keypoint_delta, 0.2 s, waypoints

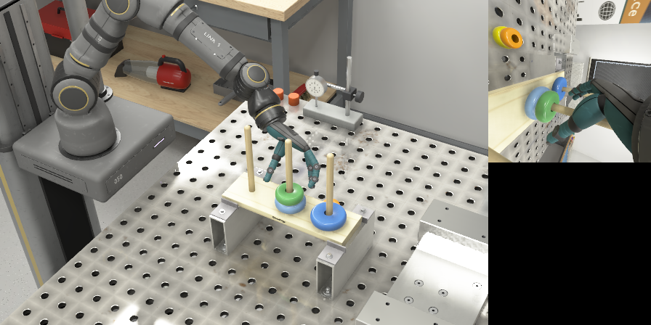R 33 927 1078, -19 71 -68, 96 0 -28, 79, tips 12 -7 104, 18 85 105, 4 85 105. Base. Camera 1114, -4 63 78, 100 6 0

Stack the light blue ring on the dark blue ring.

R499545501497501501505501499t500500500m500500500 B500500500
